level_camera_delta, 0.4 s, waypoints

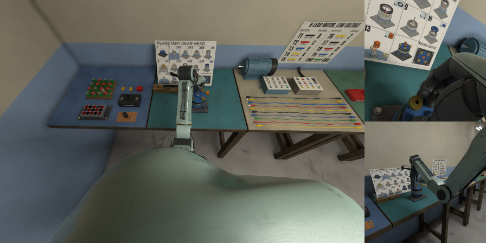R 77 647 613, 0 100 1, 59 -1 81, 26, tips 19 34 149, 31 80 151, 8 78 150, -13 48 79. Base. Camera 1652, 0 86 51, 100 0 0

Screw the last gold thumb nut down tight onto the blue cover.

R469501528499500500498t500501499i499496499m500499500r500500500 B500500500
